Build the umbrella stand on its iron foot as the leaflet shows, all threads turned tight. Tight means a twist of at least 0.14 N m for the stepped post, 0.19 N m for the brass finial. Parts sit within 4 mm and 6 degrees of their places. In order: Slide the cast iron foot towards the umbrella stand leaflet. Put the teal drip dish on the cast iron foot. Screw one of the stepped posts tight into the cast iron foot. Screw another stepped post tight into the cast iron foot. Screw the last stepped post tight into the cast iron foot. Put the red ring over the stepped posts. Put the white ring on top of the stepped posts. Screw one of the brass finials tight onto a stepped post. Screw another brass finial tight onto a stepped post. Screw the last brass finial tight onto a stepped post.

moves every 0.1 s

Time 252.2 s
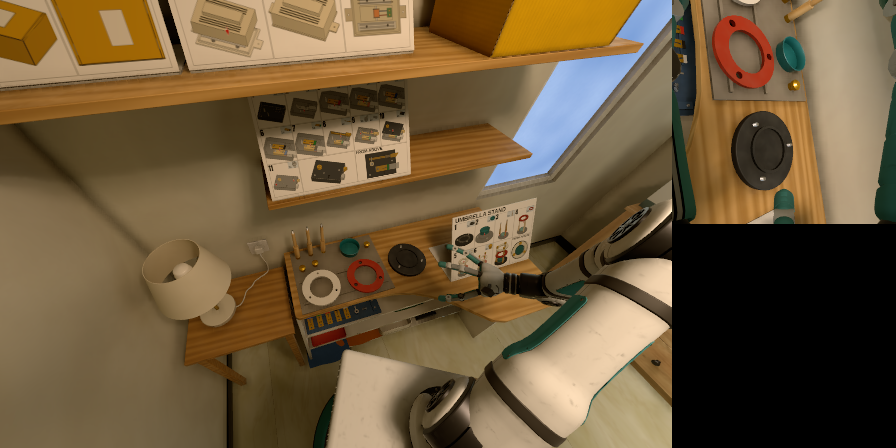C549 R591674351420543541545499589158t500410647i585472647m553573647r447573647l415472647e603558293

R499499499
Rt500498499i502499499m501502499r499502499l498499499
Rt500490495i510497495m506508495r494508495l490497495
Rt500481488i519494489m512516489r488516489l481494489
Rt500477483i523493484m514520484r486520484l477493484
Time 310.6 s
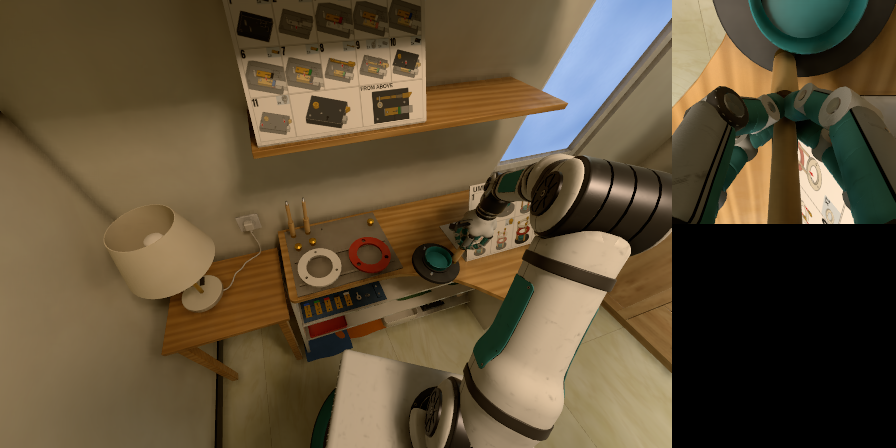C549 R612668378500600500569500573007t500489646i511496646m507510646r493510646l489497646e576548302

R501498499501553500500i464513464m477468465r522467464
R501497499501552500500
R501497499500552500500
R501497499500553500500
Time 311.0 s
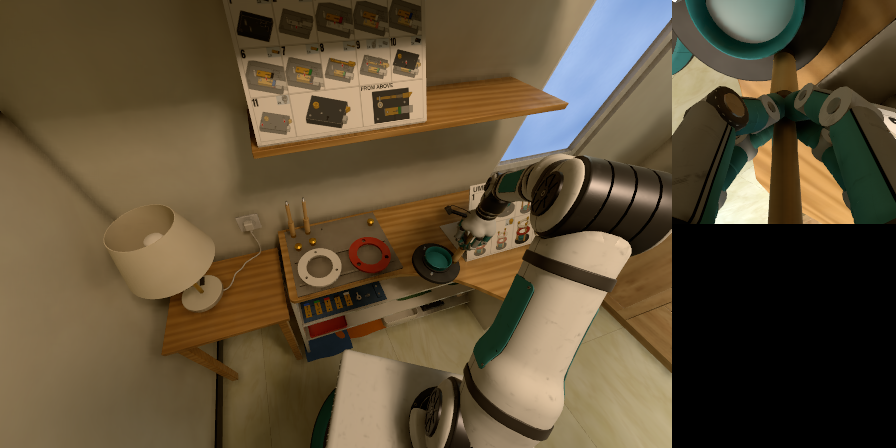C549 R612668378500600500600500502007t500489646i511496646m507510646r493510646l489497646e576548302

R500497499500553500500
R500497499500553500500
R501497499500553500500
R501497498501553500500
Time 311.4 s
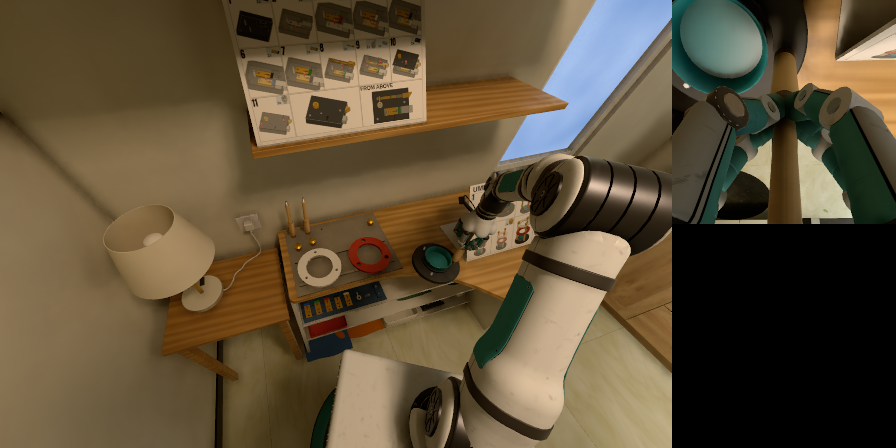C549 R612668378500600499571500430007t500489646i511496646m507510646r493510646l489497646e576548302

R500497498501552500500
R500497498500552500500
R500497498500553500500
R500497498500546500500t500521486i474510479m484477479r515476479l527509479
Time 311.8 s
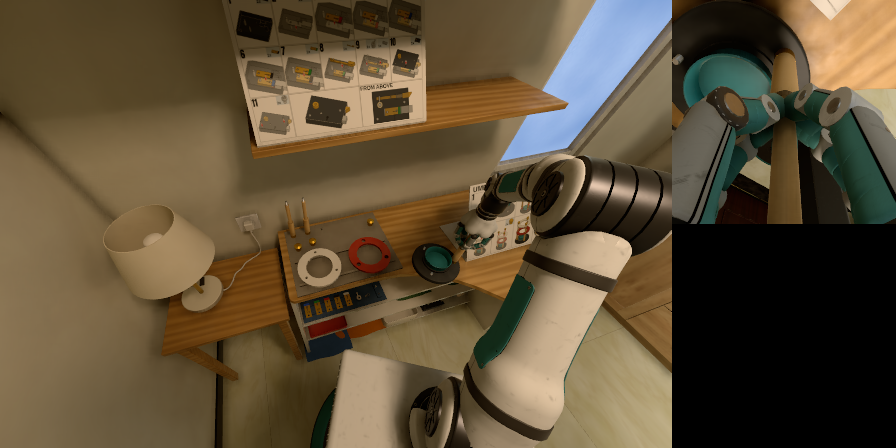C549 R612668378500600500500500400007t500489646i511496646m507510646r493510646l489497646e576548302

R500498498500526500500t500505497i493503496m496494496r504493496l507502496
R500498498500502500500t500499500i501500500m500501500r500501500l499500500
R500499499500475500500
R500499499500456500500t500500499i500500499m500500499r500500499
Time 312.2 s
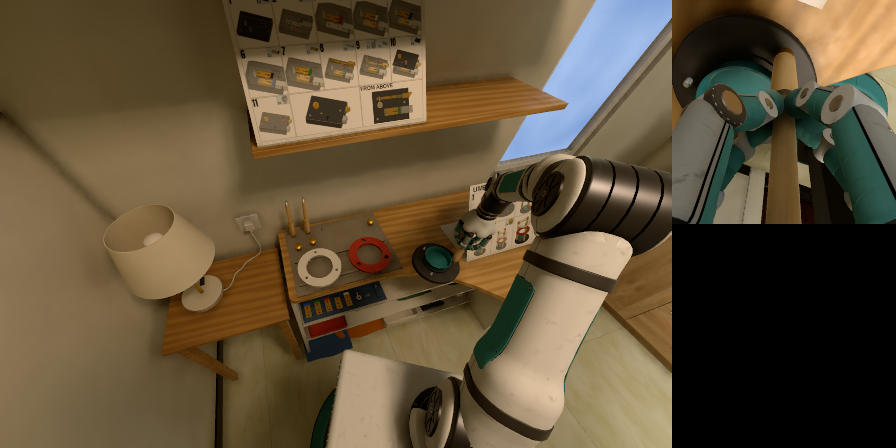C549 R613668378500600500494500400012t500487647i513496647m508512647r492512647l487495647e576548302

R500499499500448500500t500500499i500500499m501500499r500500499l500500499
R500499499500447500500t500497499i503499499m503502499r499502499l497500499
R500500499500448500500t500492499i507497499m505506500r496506499l493498499
R500500499500448500500t500489499i509497500m506507500r494508500l491497499
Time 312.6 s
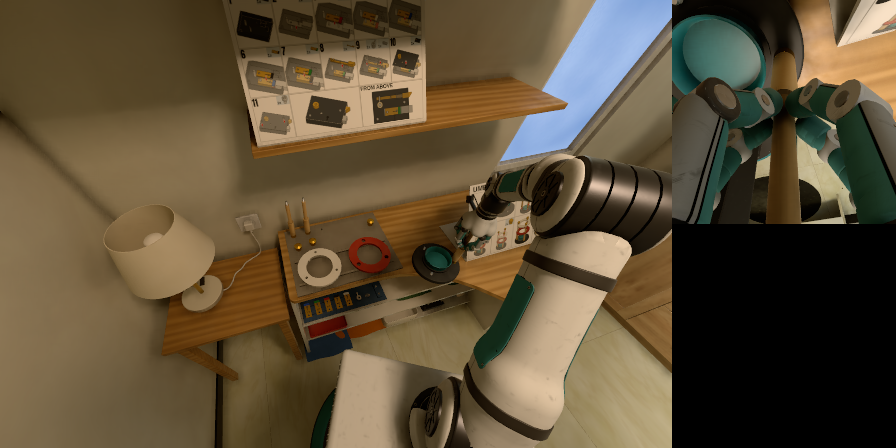C549 R613668378500600500566500425018t500483646i516495646m510514646r491514646l484495646e576548302

R500499499500448500500t500493501i506498501m504505501r496505501l493498501
R500499499500448500500t500498501l497499501
R500499499500448500500
R500499499500448500500
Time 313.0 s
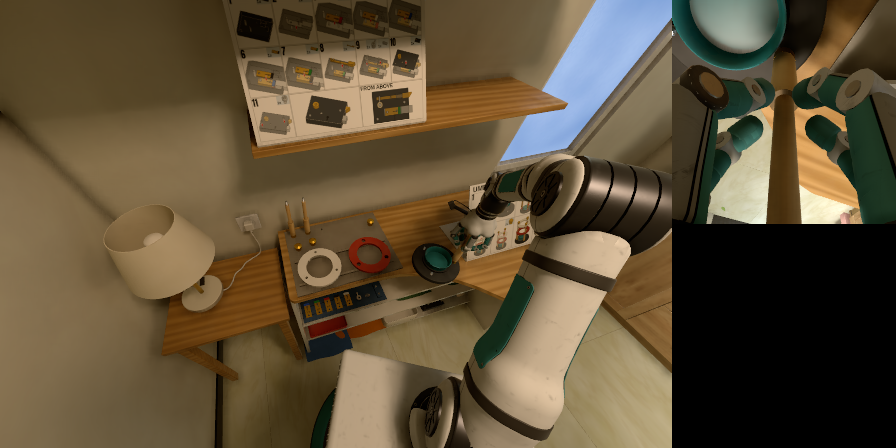C549 R612668378500600500600500494031t500477647i522493646m514519646r487519647l478493647e576548302

R500499499500448500500
R500499499501448500500t500501500
R500499499500448500500t500504500i497501500m498497500r502497500l504501500
R500499498500448500500t500506500i495501500m497496500r503496500l505501500
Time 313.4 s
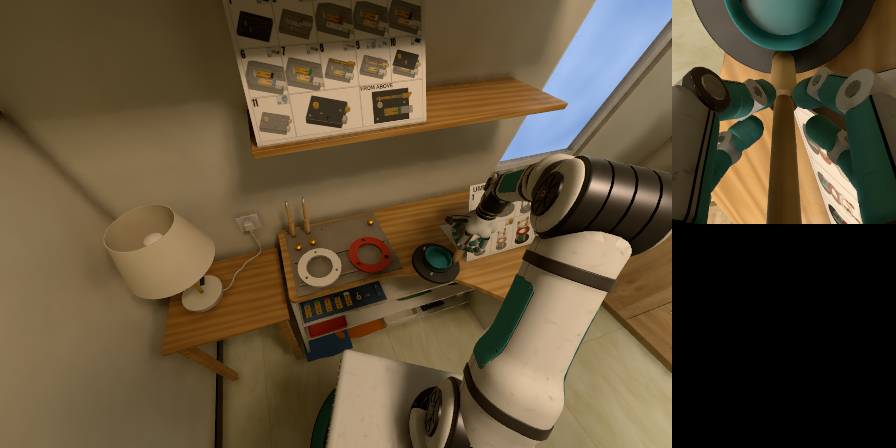C549 R612668378500600500575500566029t500478647i521493647m514518647r487518647l479493647e576548302

R500499499500448500500t500506500m497496500r503495500l505501500
R501499499500448500500t500506500i495502500m497496500r503495500l505502500
R500499499500458500500t500506500i495502500m497496500r503495500l505502500
R500499499500479500500t500506500i495502500m497496500r504495500l505502500
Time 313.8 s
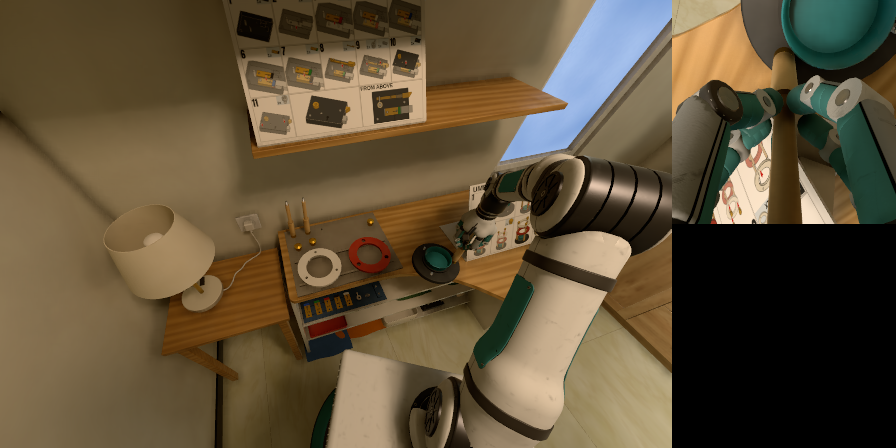C549 R613668378500600500512500599015t500486647i516495647m510514647r490513647l485495647e576548302

Ri495502500m496496500r504495500l506502500
Rt500500499i495502500m496495500r501499499l506502500
R500500499500500500500t500507496i494502496m496495496r505493495l507502496
Rt500519488i478507484m487482484r515480483l522507483
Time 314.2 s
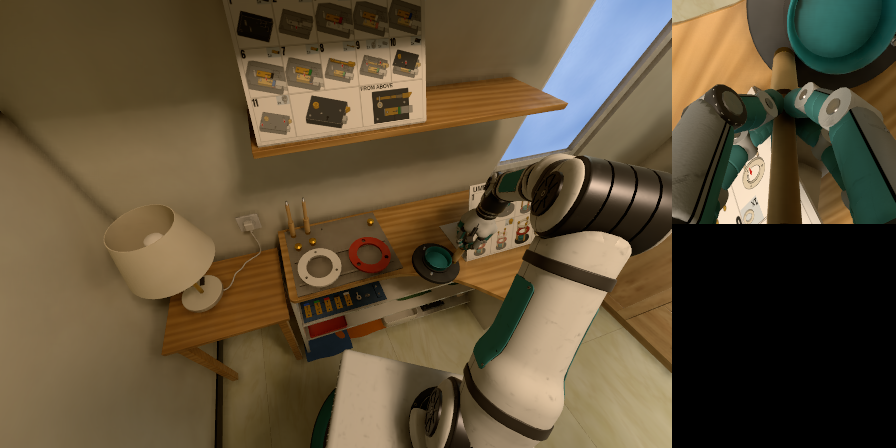C549 R613668378500600500507500600011t500487647i512496648m508511648r492511647l487496648e576548302

Rt500529480i466511470m479471470r522470470l535511468
Rt500531476i462512464m477468464r525466463l539512462
R500498500500502500500t500529478i465511467m478470467r523468465l536512466
R500498500500519500500t500523484i471509476m481475476r519473475l530510475
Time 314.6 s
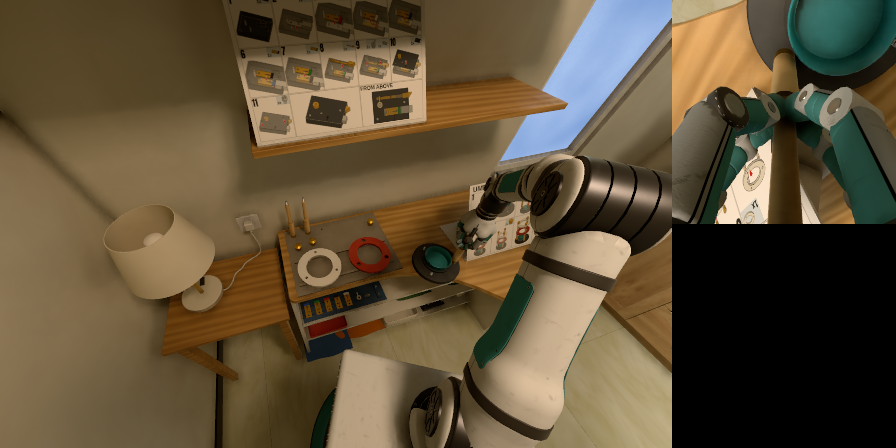C549 R612668378500600499508501600008t500489646i511497646m508510646r493510647l489497646e576548302

R500498500501539500500t500522485i472508478m482476478r518474477l529509477
R500498499501548500500t500525482i469509474m480474474r521471472l532510473
R500498499500550500500t500528480i466511470m478471470r523469468l535511468
R501498499500550500500t500530477i463511465m476469465r524466463l538512464
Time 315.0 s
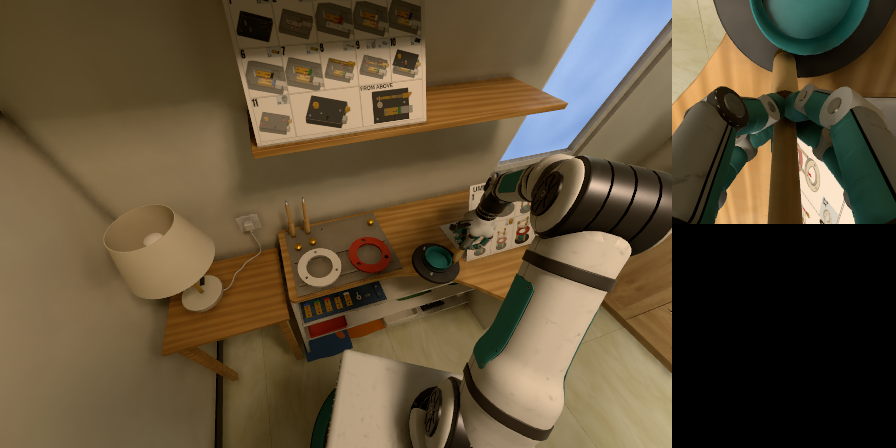C549 R612668378500600500567500574008t500489646i511497646m508510646r493510647l489497646e576548302

R501498499500550500500
R501498499501550500500
R501498499501549500500
R501498499500542500500
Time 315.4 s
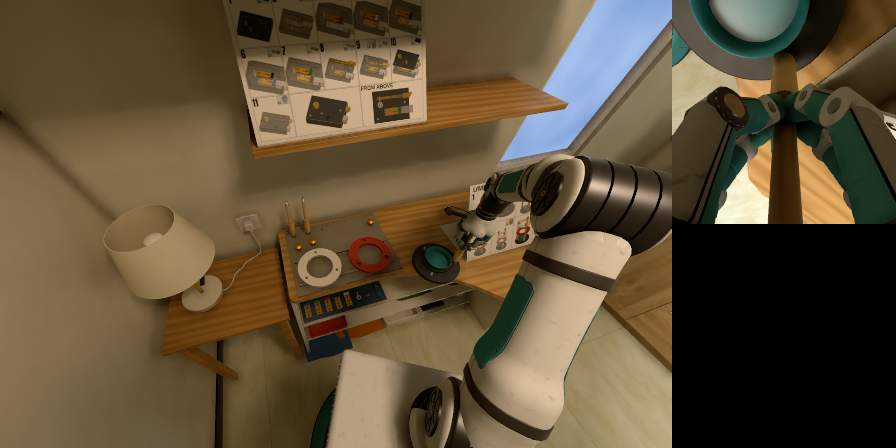C549 R612668378500600500600500509007t500489646i511497646m508510646r493510647l489497646e576548302

R501498499500534500500
R500498499500530500500
R501498499500529500500
R501498499500525500500t500528479i465513468m476471468r521467467l536510467
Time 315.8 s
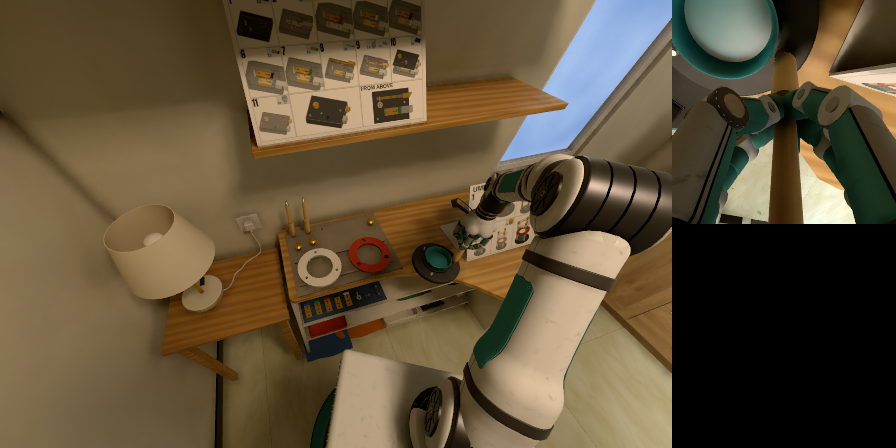C549 R612669378500600499592500461007t500489646i510494646m509509646r495511646l489498646e576548302

R501498499501520500500t500523484i471513476m478477476r515471476l530507476
R501498499501518500500t500526481i468515471m475475471r515468471l533506471
R501498499500517500500t500529478i465516466m473473467r517465467l536506467
R501498499500517500500t500530477i464517464m472472465r517464465l538506465
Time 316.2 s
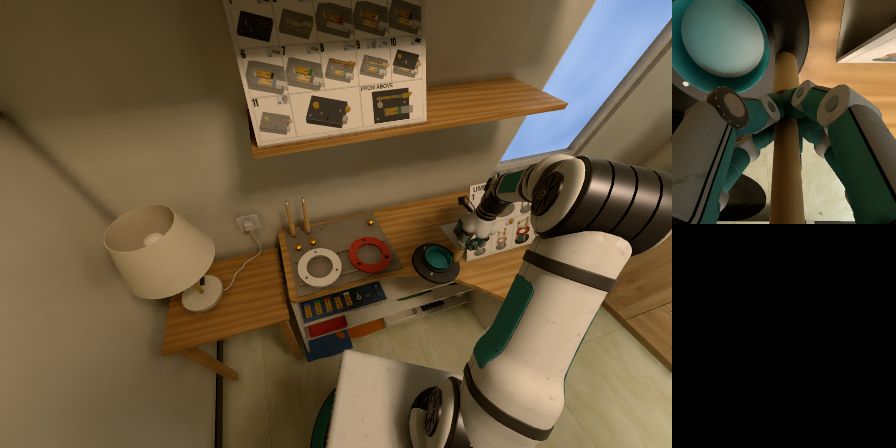C549 R612669378499600500578501437008t500489646i511494646m510508646r497511646l490499646e576548302

R501498499500517499500m471472465r517463465
R501498499500517499500l537505466
R501498499500518500500t501530477i464518464r516463465
R502498499500518500500t501530477i464519464m470473465r515462465l538503466
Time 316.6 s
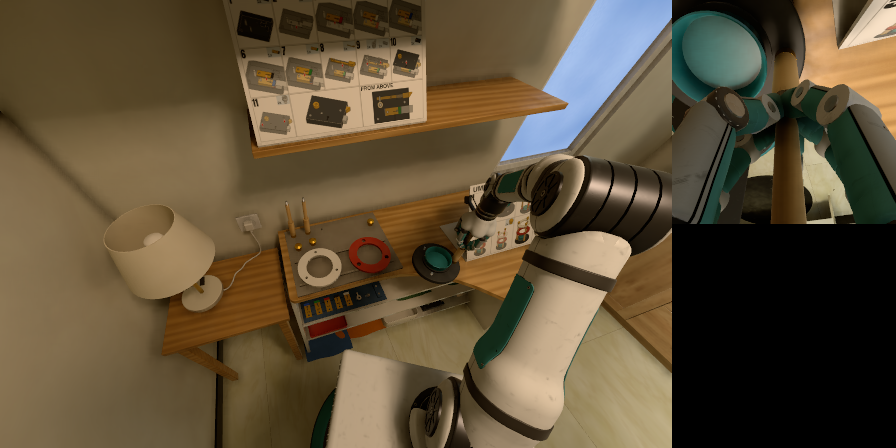C549 R612669378500600500559500419008t500489647i510493646m511507646r498512646l490500646e576548302

R501498499500517500500
R501497499500511500500t501530477i465520464m469475466r514461465l539500465
Rt501530477m469476466r513461464l539498465
Rt501530477i466521464m468477466l540497465
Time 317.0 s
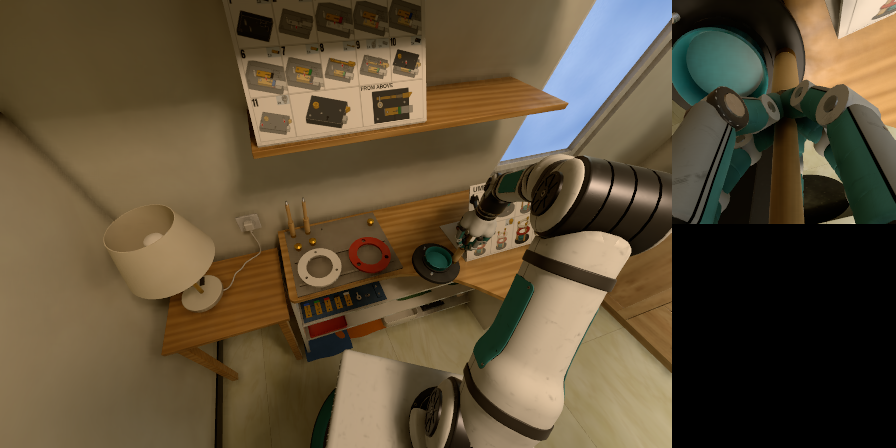C549 R612669378500600500545500411008t500489647i510493646m511506645r498512646l490500646e576548302

Rt501530477i466522464r512460464l540496465
Rt502530477m467477466
R501497499500503500500t502530477l540495465
R501497499500506500500t502530477i466523464m467478466r512460464l541494464
R501497499500505500500t502530477m466478466r511459464
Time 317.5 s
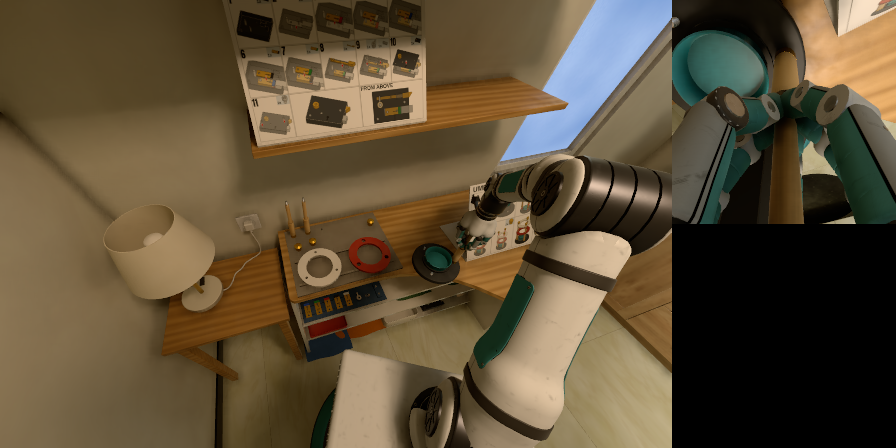C549 R612669378499600500541500409008t500489647i510493646m511506645r497511646l490500646e576548302

Rt502530477i467524464l541493464
Rt502530476i467524463m466479466r511459463l541493464
Rt502530476i467525463m465479466r510459464l541492464
Rt502525482i470521470m470481473r510464471l536496471
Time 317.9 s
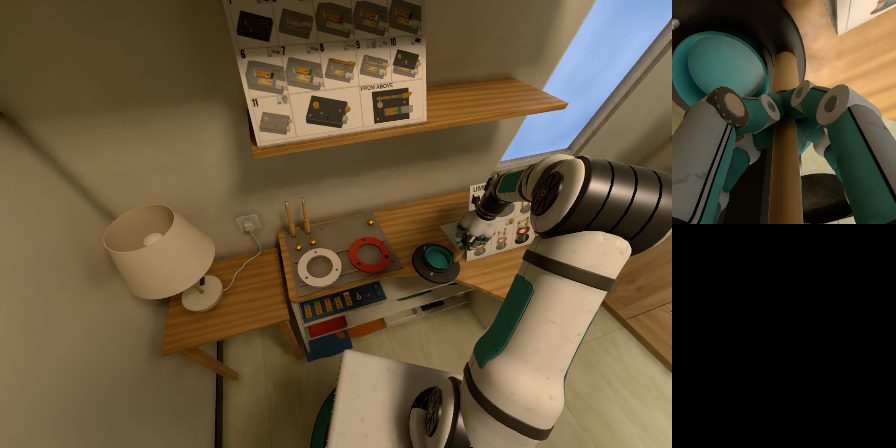C549 R612669378499600500540500408007t500489647i510494646m511506645r497511646l489499646e576548302

Rt501510494i487508491m487492492r504485491l515500491
Rt500499500i500499500m501500500r501500500l500501500
R501498499r500501500l500499500
Ri500500499m500501499l500499499
R500498499t500500499i500501499r500500499
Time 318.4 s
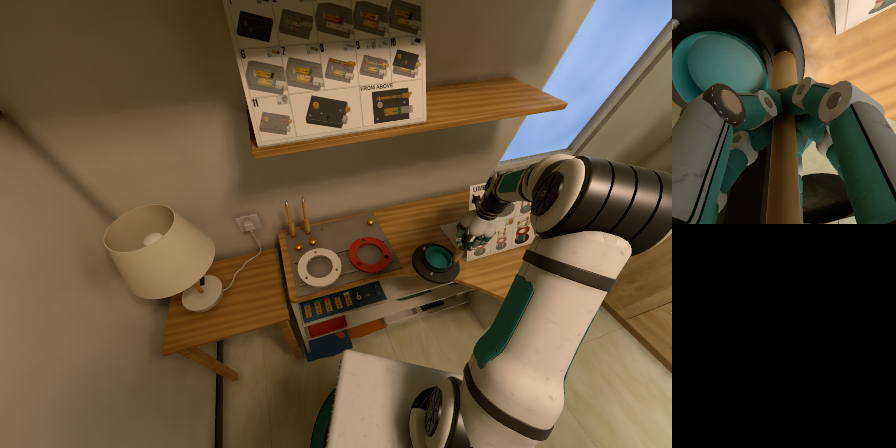C549 R613668378500600500540500408012t500486648i513492647m513507646r496514647l486499647e576548302

R500497499t500499499i501500499m501502499r499501499l499499499
R500490499501500499500t500494499i505499500m502507500r495504499l495497499
R500480499t500491500i509499500m503511501r491507499l491494500
R500467498503500499500t500489500i511499500m504512501r490508500l488493500
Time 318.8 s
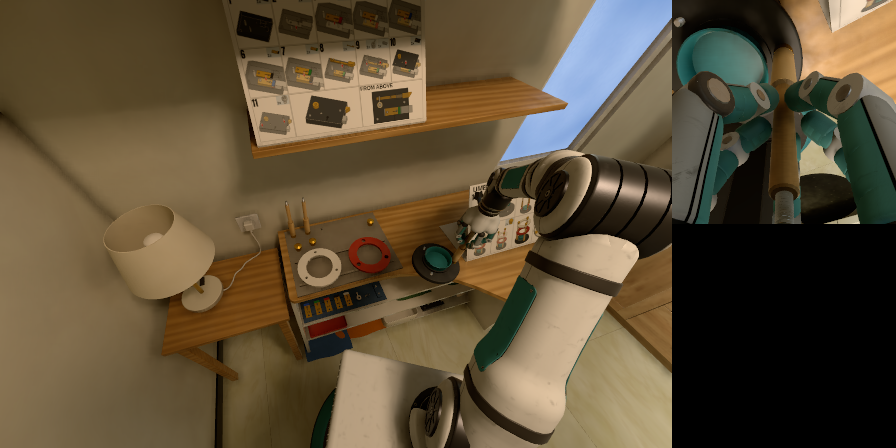C549 R613662378501600501540501408026t500479647i518492646m514515646r490518646l481495646e575546300

R499458498505500498500t500489500i512498500m505512501r491508501l489494501
R496452498508497496500r494506501l492497501
R492451498511492494500t500499500i502500501m500501501r499500501l499499501
R482456498512482492500t500499500i502500500m500501500r498501500l498499500
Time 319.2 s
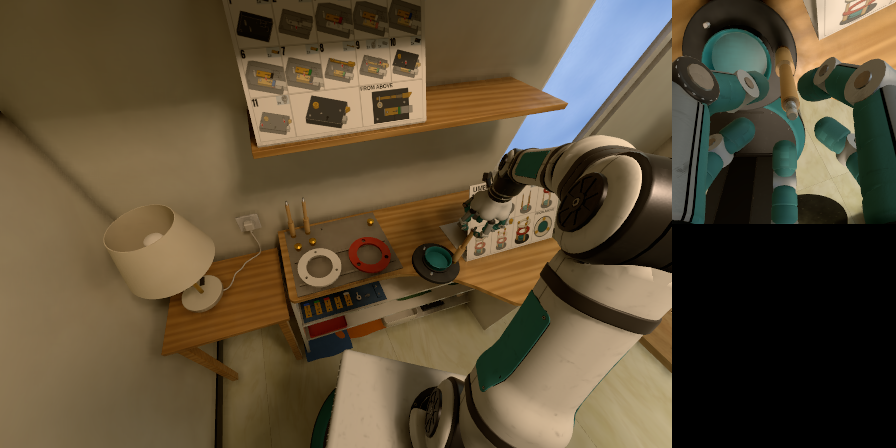C549 R610642378507598516549510413042t500471647i527490647m518523647r484523647l473491647e568537287

R470463498513471490500t500495500i505499500m502504500r497504500l496498500
R460472499512462487500l495498500
R455479500509458484500l496499500
R451491503505456484500
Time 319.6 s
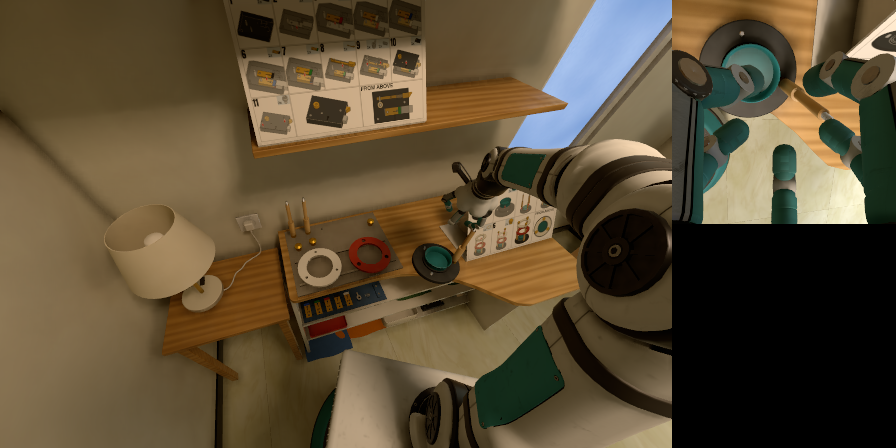C549 R592631380512592537590506456052t500466647i532489646m520527647r481527647l468489647e558530270

R449503506501456485500
R448512508499456485500
R448516509498456486500
R447517509497456486500
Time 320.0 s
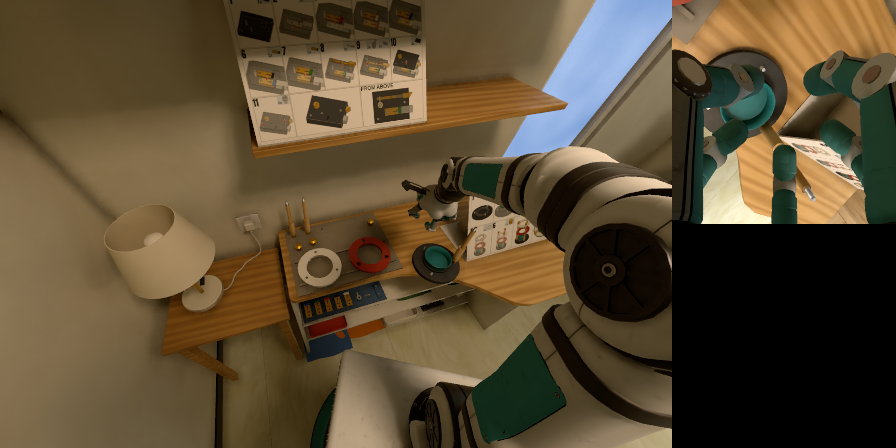C549 R569636383507591541596483521052t500466647i532489646m520528647r480528647l468489647e554530269

R447518508498456486500
R447518508499456486500
R447517508500456487500
R447517509501456486500
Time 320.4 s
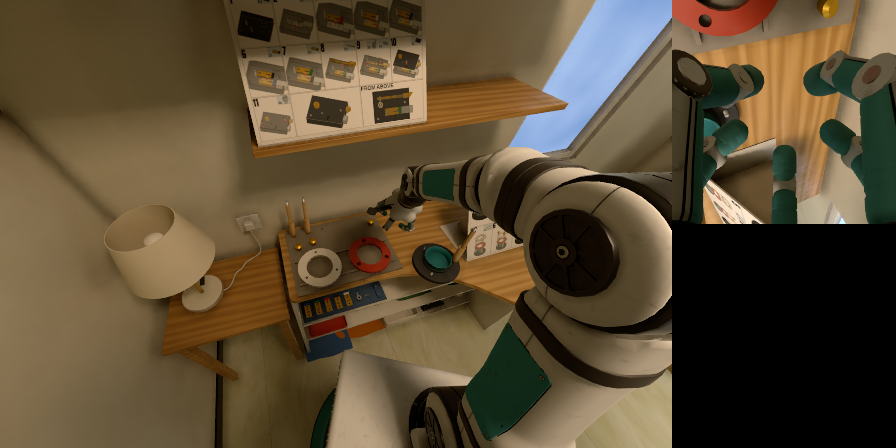C549 R545644388499591542557466575052t500466647i532489646m520528647r480528647l467489647e551531275

R447517509502456486500
R447517508502456486500
R448517508503456486500
R448517509504456486500
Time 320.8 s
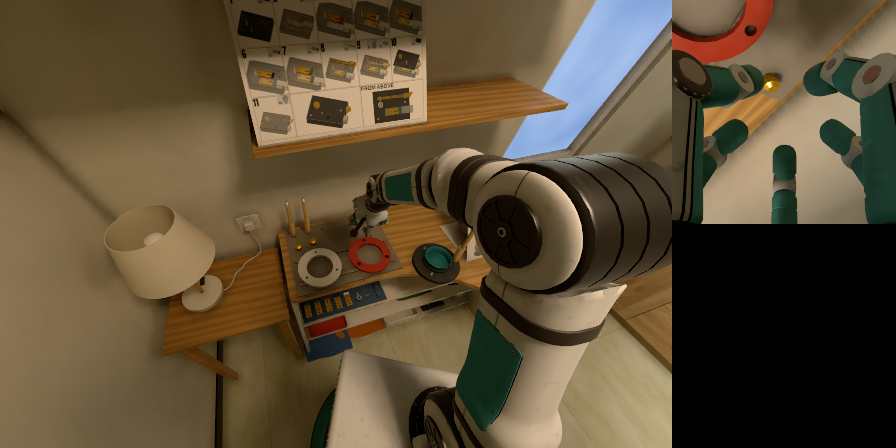C549 R522652392492591542490458590052t500466647i532489646m520528647r480528647l467489647e545534284

R447517509505456486500
R448516508506457485500
R449515507506458484500
R451514506505459483500
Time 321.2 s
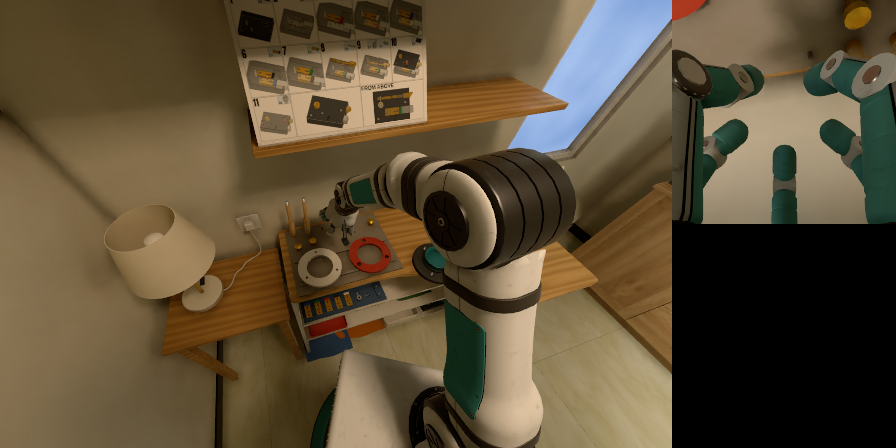C549 R499660395487590541429462560052t500466647i532489646m520528647r480528647l467490647e537540293

R453513506504460482500
R455512506503462483500
R458511505502465484500
R468508503502473488500
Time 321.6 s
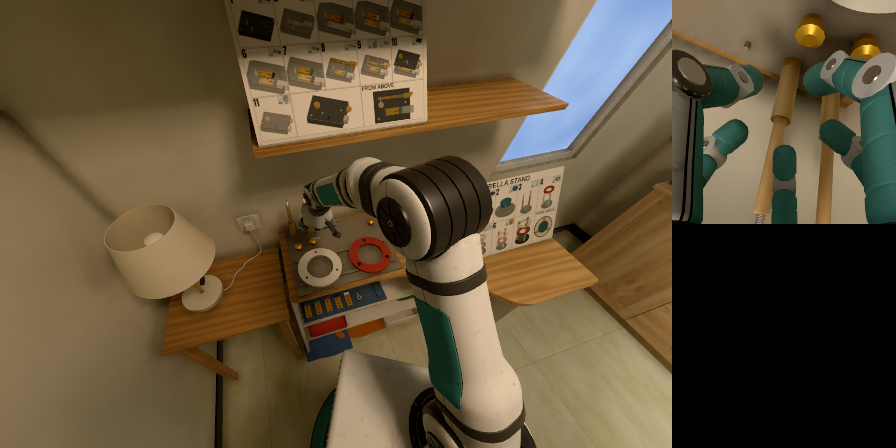C549 R480665398488592537402483511052t500466647i532489646m520528647r480528647l467490647e527547301

R479504502502482492500
R491501500501491497500
R498500499
hold
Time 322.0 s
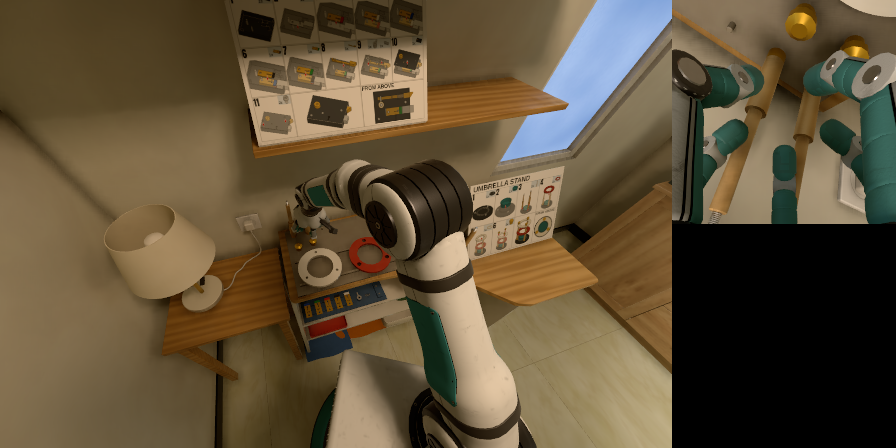C549 R476667399488592537401488499052t500466647i532489646m520528647r480528647l467490647e524549303

hold
R500499504498500499500
R498500510494500498500
R495502518489501496500
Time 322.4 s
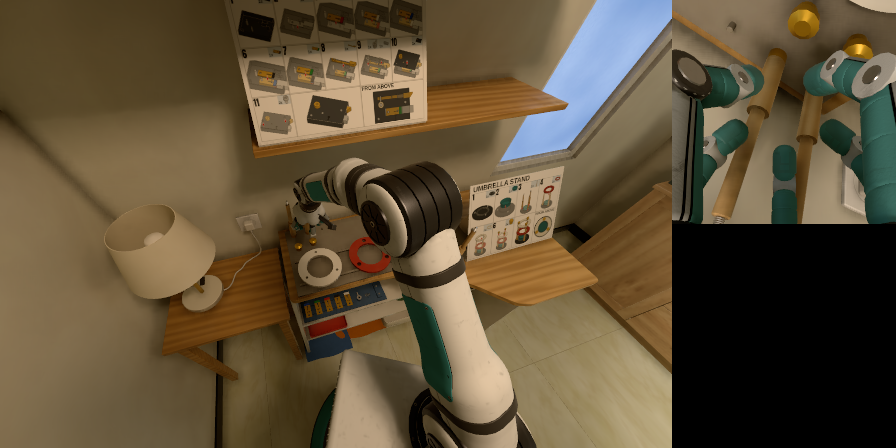C549 R475667402490595531401490500052t500466647i532489646m520528647r480528647l467490647e523552305

R493502524485500495500t500502500i499501500m499499500r501498500l502500500
R493503524485500496500t500505500i496502500m497496500r503496500l505501500
R494503522486500496500t500505500r503496500
R494502518488500496500t500505500i496501500m497496500r503496500l505502500
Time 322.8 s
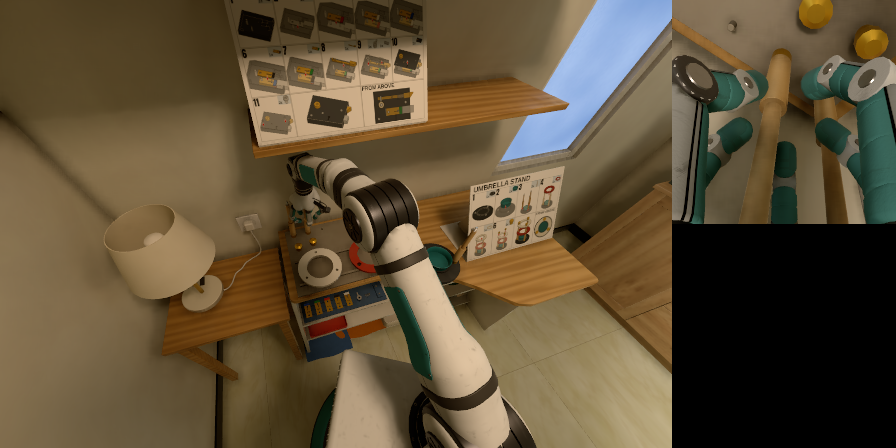C549 R472669411498600509400497501044t500471647i529491646m518525647r483524647l472490647e518569318

R495503515490500497500t500504500i495501500m497496500r502496500l504502500
R498504510494500498500t500505498i493502497m496494497r504493497l507503497
R500505505497500499500t500501500i499500500m500499500r500499500l501500500
R500503501499500500500t500502501i499501501m499498501r501498501l502501501
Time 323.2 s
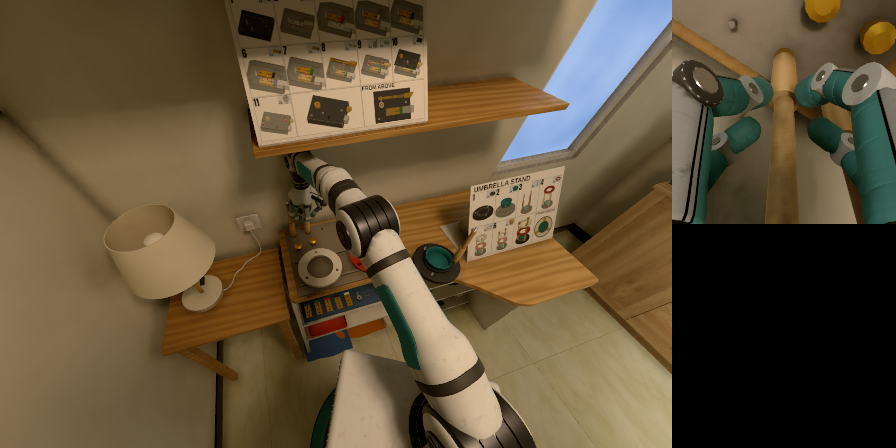C549 R471671415500600500400500502035t500474646i524492646m515521646r485520646l476492646e515584326

R500502500t500503501i499501501m499498501r502498501l502500501
Rt500505500i496501500m497497500l504501500
Rt500506500i495501500m497496500r504496500l505502500
Rt500505500i496501500m497496500r503496500l504502500
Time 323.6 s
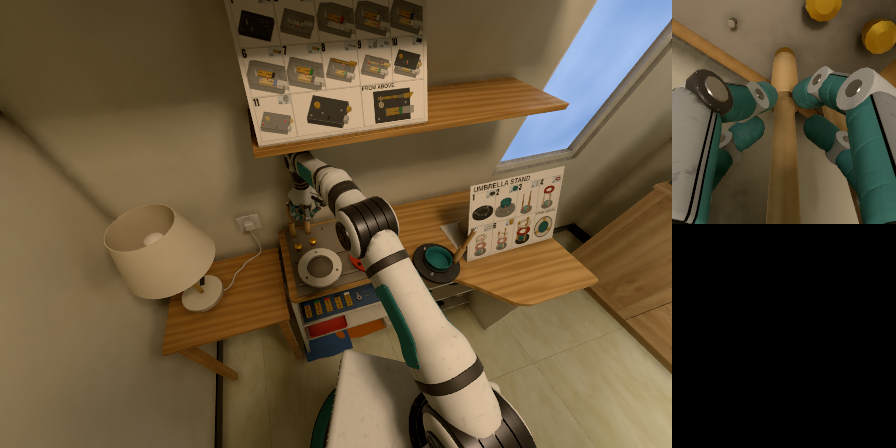C549 R470672416500600500400500502025t500480647i521493646m513517647r488517647l480493647e515586326

Rt500505500i496501500m497496500r503496500l505502500
Rt500505500i495502500m497496500r503495500l505501500
Rt500505500m497496500r503495500l505501500
Rt500505500i495502500m497496500r503495500l505502500
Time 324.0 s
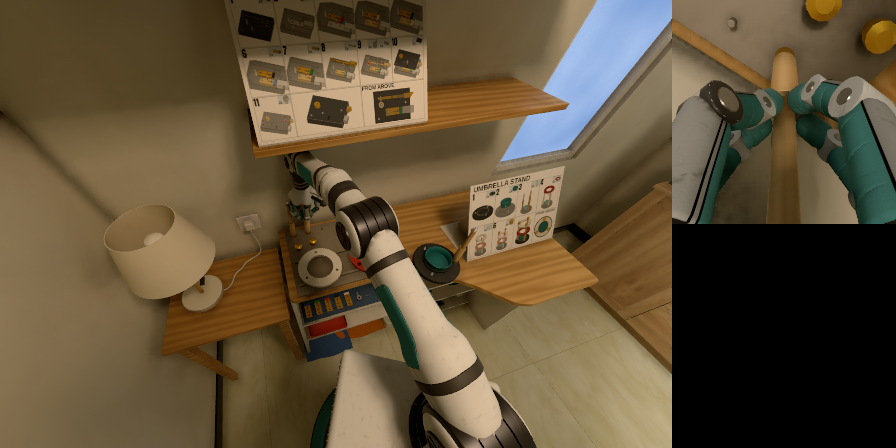C549 R470672416500600500400500502014t500486647i516495647m509513647r491512647l485495647e515586326

Rt500502500i495502500m497495500r504495500l505502500
Rt500500499i495502500m497495500r501499499l505502500
R501497498i497501500m499499499l502500499
R501494498t500513493i486504491m491488490r510486490l515505490
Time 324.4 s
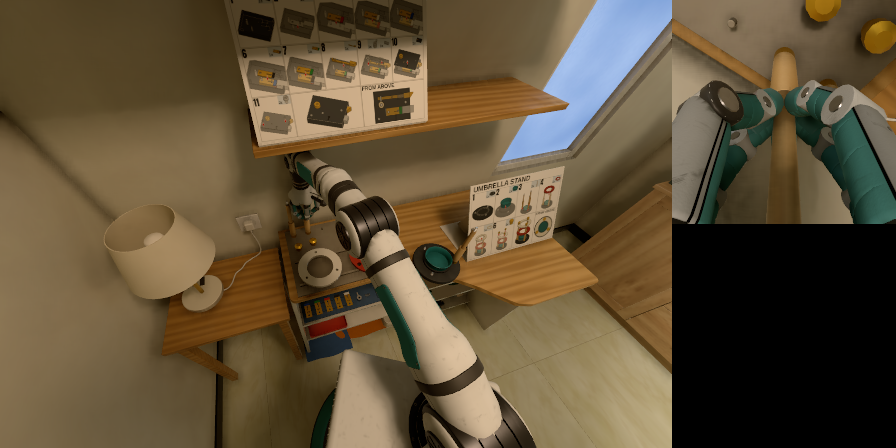C549 R470671415500600500400500502011t500486647i514496648m508511648r492511647l487496648e515585326

R502490499t500524486i472509478m482476477r519474477l529510477
R503486498t500531477i462512463m476467463r525466463l539513463
R510487496503498501500l538512464
R519493493507495502500i463511465r523466463
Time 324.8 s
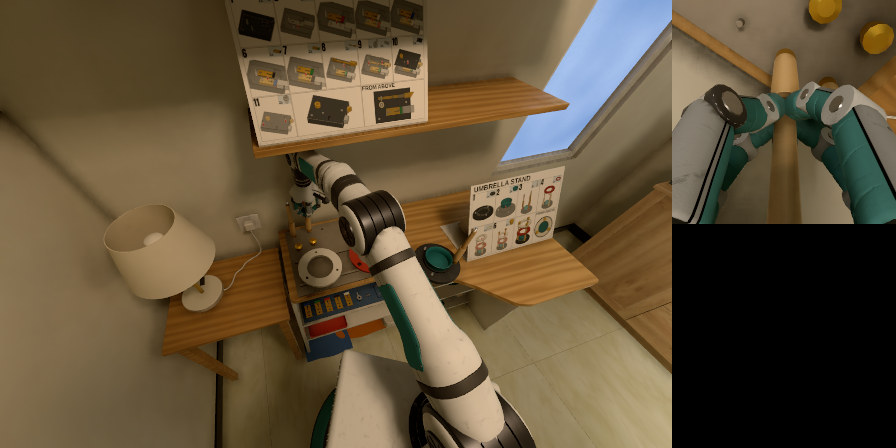C549 R473667415499600503400499499007t500489646i512496646m507510646r494509646l490497646e517580324

R526495491510494503500
R530498488511493503500t500529478r523467464
R534500487512492502500
R536501487513492502500
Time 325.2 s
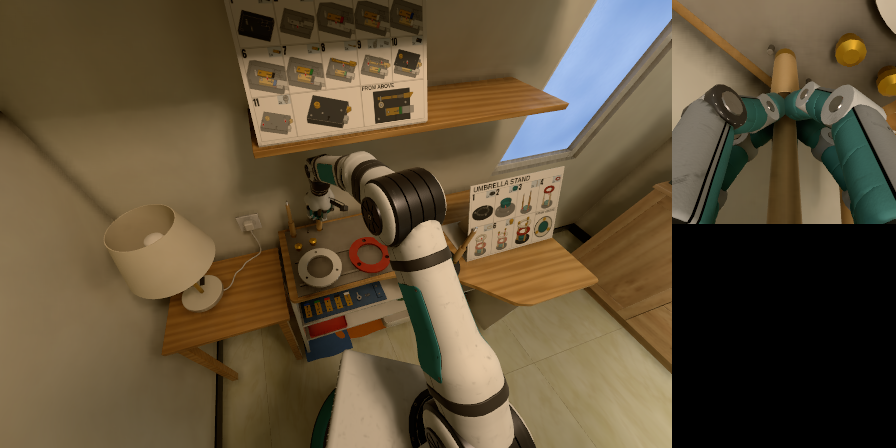C549 R486667411494598520401496488007t500489646i512496646m507510646r494509646l490497646e525561315

R541500485515491502500
R548500481517489500500
R554498478516488498500
R557494475511488495500
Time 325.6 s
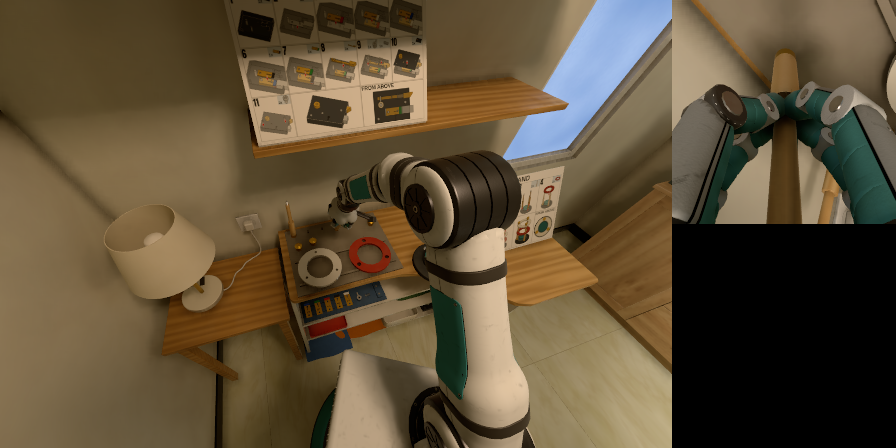C549 R507667404489591541404502471007t500489646i512496646m507510646r494509646l490497646e536547304

R559490473506488492500
R558487472503488490500
R558486471501488489500
R558485470499488488500
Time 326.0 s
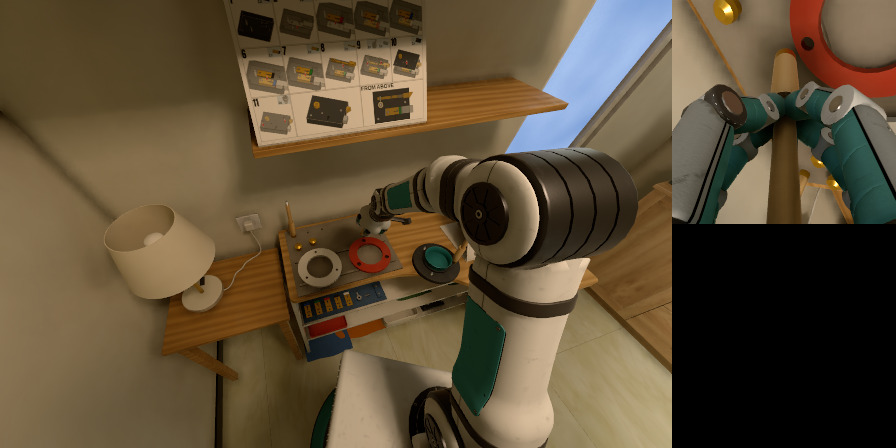C549 R532662392494590543413517454007t500489646i512496646m507510646r494509646l490497646e546537291

R558485470498488488500
R558485471498488488500
R557486472498488489500i463512465r522466464l537512464
R556487472496488490500
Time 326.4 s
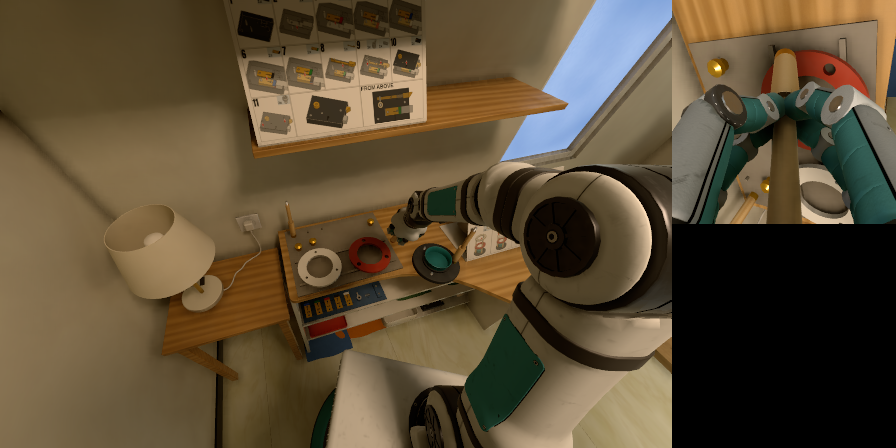C549 R557656379501591541427529438007t500489646i512496646m507510646r494509646l489497646e552532278

R554489473492488491500
R550493476485488494500
R546497479480489497500
R543501482478490499500
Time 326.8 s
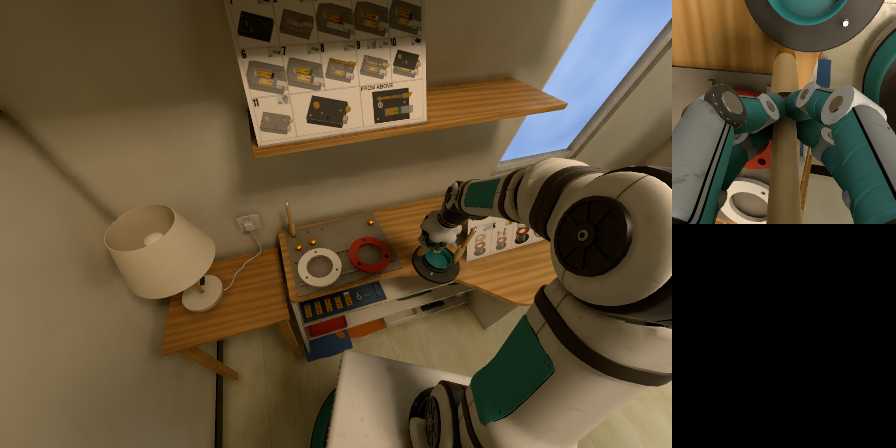C549 R578654369502598520441517421007t500489646i512497646m507510646r494509646l489497646e557531276

R537501485480491500500
R527501488484493501500
R516500492490496501500
R507499496495498500500
